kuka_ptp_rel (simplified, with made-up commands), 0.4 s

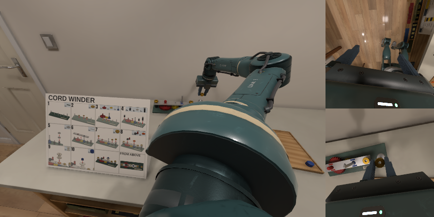R joints 62 118 -83 66 -74 62 17, 128 -817 130, 13 -27 -95, -93 -37 -2, 27. L joints -2 124 33 118 -46 96 -139, 306 294 339, 0 0 -100, 0 -100 0, 110. Torso joints 344. Base. Head -66 34. Camera 66 -81 491, 34 -75 -56, -91 -41 0

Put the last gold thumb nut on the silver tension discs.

R: PTP_REL {A1 1.36, A2 -2.30, A3 -2.31, A4 -3.60, A5 1.63, A6 -1.06, A7 -5.27}
R: GRIP(15.7)
